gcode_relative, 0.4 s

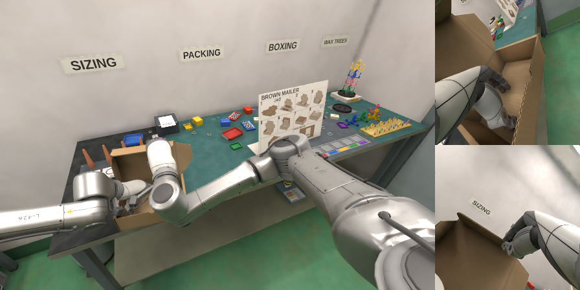R 677 -42 1043, 84 -5 -54, 54 -5 84, 0, tips 19 50 132, 22 65 136, 8 65 137, -11 46 60. L 634 42 838, 2 0 -100, -56 83 -1, 65, tips 12 -9 133, 26 -90 135, 7 -90 135, -11 -43 69. Base. Head -23 37. Camera 131 -34 1447, 74 -31 -60, -39 -92 0

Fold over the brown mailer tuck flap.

T1 G91 G1 X-11.1 Y0.7 Z-4.9 A0.4 B3.8 C1.2 S1.4
T1 M100 (thumb) -2.5 -19.6 9.6
T1 M100 (index) 2.6 15.3 4.6
T1 M100 (middle) 0.9 13.2 5.3
T2 G91 G1 X0.0 Y0.0 Z0.0 A0.0 B0.0 C0.0 S62.6
